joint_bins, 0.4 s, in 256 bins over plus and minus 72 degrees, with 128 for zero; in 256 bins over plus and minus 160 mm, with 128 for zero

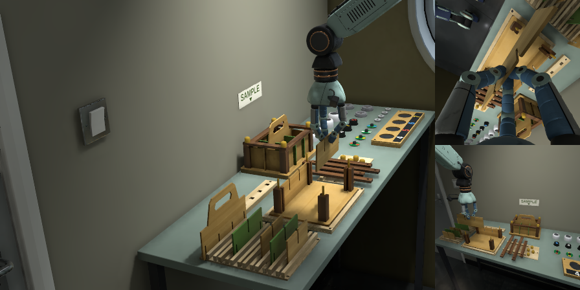R joints 4 5 114 4 54 -4, 385 -16 225, -2 5 -100, 100 -5 -2, 0, tips 0 -10 147, 6 4 146, -5 4 146. Torso joints 272. Base. Camera 14 1422 772, 40 -85 -35, -91 -40 -8

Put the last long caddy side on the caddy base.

136 133 138 131 114 116 12 128 128 128 128 128 128 128 128 128 128 128 128 128
